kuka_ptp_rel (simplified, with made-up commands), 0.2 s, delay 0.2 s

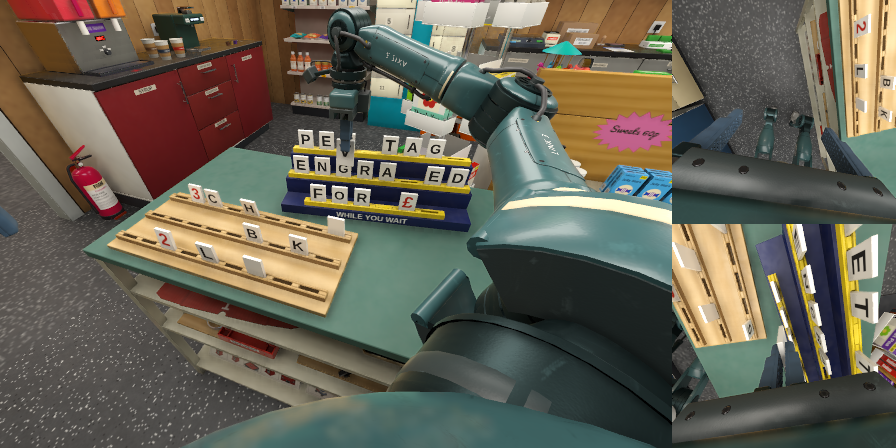R joints 99 64 -83 75 -90 106 -21, 488 -459 212, 0 1 -100, 54 -84 -1, 6. L joints 125 28 -101 89 -60 97 -120, 448 106 307, 0 0 -100, 0 -100 0, 110. Torso joints 336. Base. Head -43 41. Camera 91 -57 471, 55 -51 -66, -68 -73 0

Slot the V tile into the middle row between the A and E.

R: PTP_REL {A1 0.21, A2 4.78, A3 0.75, A4 -2.52, A5 -1.66, A6 0.83, A7 -9.35}
R: GRIP(0.0)
